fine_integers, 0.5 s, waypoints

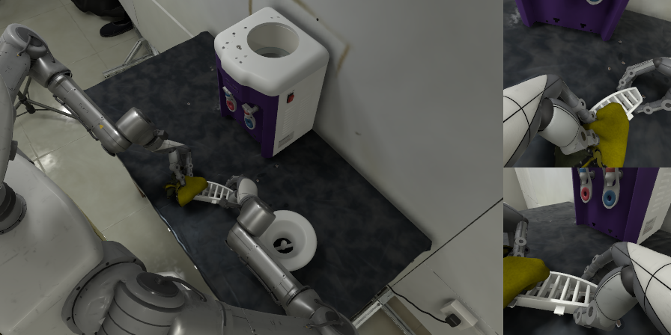R 481 -26 29, -20 53 -82, 93 36 0, 40, tips 14 21 134, 25 79 136, 6 76 135, -11 72 131. L 432 92 61, -35 -64 -68, -87 -5 50, 5, tips 15 -32 136, 26 -52 135, 3 -54 137, -11 -46 128. Base. Camera 100 -424 1088, 41 32 -85, 64 -77 1
48076,-2622,2856,-14692,-21487,-4642,4036,1378,2141,13411,2505,7944,13557,580,7649,13543,-1144,7236,13132,43152,9155,6138,18363,-14325,1566,479,1543,-3238,13553,2563,-5233,13517,259,-5441,13686,-1113,-4594,12827,0,0,0

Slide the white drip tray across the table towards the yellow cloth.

48123,-2658,2861,-14759,-21421,-4669,2534,1277,4037,13011,2418,6868,13335,630,7153,13360,-1126,6976,13044,47293,3790,5791,18325,-14301,1628,0,2144,-7438,11751,1935,-3284,12459,505,-4004,12879,-1121,-4751,12917,8,24,0
